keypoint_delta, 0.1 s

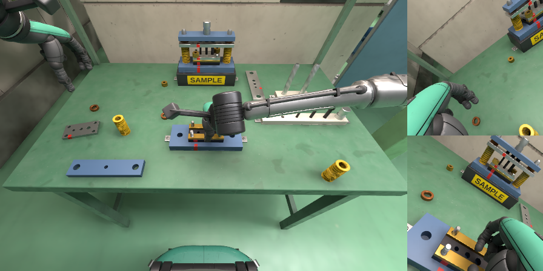R 10 392 324, -10 99 6, 2 -6 100, 10, tips 17 29 106, 18 65 108, 7 43 72, -10 40 62, -21 39 57. L -313 240 380, 0 100 -1, 4 -1 -100, 77, tips 15 0 124, 24 -92 125, 6 -92 125, -10 -40 67, -21 -39 60. Base. Head 0 44. Camera 459, 0 79 62, 100 0 0

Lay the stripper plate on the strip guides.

R500499500500499496500499505t500498500i499502500m500501501r500500501l500500502 L466546499504500509495500491t500491501i499506500m500503500r500500500l500500499 B500500500
